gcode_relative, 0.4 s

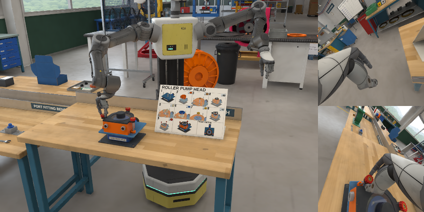R 542 -543 1014, 0 0 -100, -86 -51 0, 19, tips 14 26 134, 17 74 135, 7 48 69, -11 47 61. L 486 477 1160, 0 -1 -100, -100 0 0, 24, tips 14 -23 134, 16 -79 135, 7 -47 80, -11 -44 72. Base. Camera 2111 -485 1638, -92 16 -35, 18 98 -2

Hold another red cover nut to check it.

T1 G91 G1 X0.0 Y0.0 Z0.0 A0.0 B0.0 C0.0 S27.0
T1 M100 (thumb) 0.0 -1.2 0.1
T1 M100 (index) 0.0 3.1 0.3
T1 M100 (middle) 0.0 0.1 7.7
T1 M100 (ring) 0.1 -2.6 7.2
T2 G91 G1 X0.0 Y0.0 Z0.0 A0.0 B0.0 C0.0 S24.2
